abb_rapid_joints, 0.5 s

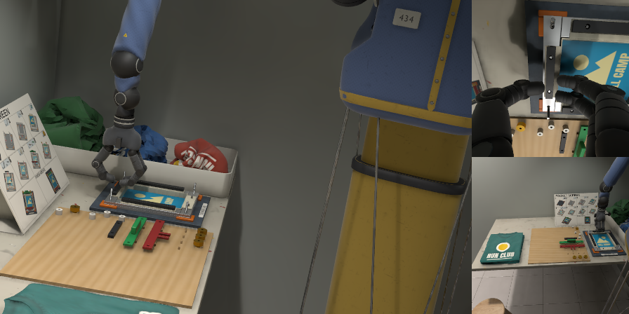R joints 28 102 -96 107 -22 -6 -16, 185 -786 56, -1 0 -100, -29 96 0, 18, tips 0 -21 158, 15 19 160, -15 19 159. Torso joints 945. Camera 2032 233 803, -90 -33 -28, -38 91 15
MoveAbsJ [27.6,101.6,-96.2,107.1,-22.3,-6.0,-15.8], vmax, fine, tool0;
g_MoveTo 17.6;
Set_thumb [0.0,-20.8,158.0];
Set_index [15.2,19.4,159.6];
Set_middle [-15.2,19.2,159.4];
Set_torso [944.9];

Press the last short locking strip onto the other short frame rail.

MoveAbsJ [32.8,100.4,-92.1,106.0,-27.0,5.6,19.6], vmax, fine, tool0;
g_MoveTo 39.3;
Set_thumb [0.0,-31.9,159.0];
Set_index [15.2,30.5,159.6];
Set_middle [-15.2,30.4,159.5];
